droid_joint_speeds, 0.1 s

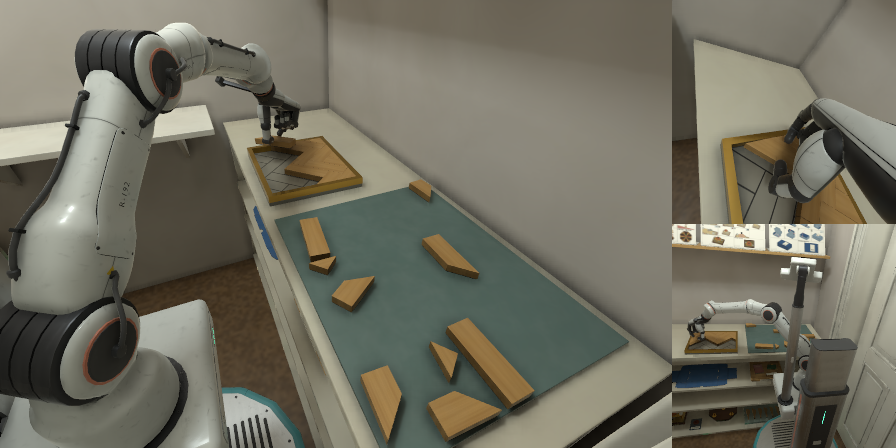R joints -58 41 64 -19 44 5, 482 694 910, -3 4 -100, 69 73 1, 21, tips 24 38 155, 24 96 157, 9 64 90, -14 61 80, -31 59 73. Torso joints 404. Base. Camera 272 -312 1326, 31 73 -61, 92 -39 0

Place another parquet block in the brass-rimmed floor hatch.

[-0.02, 0.04, 0.00, 0.03, -0.04, 0.08, 0.96, 0.000, 0.000, 0.000, 0.000, 0.000, 0.000, 0.000, 0.000, 0.000, 0.000, 0.000, 0.000, 0.000, 0.000, 0.000, 0.000, 0.000, 0.000, 0.00]
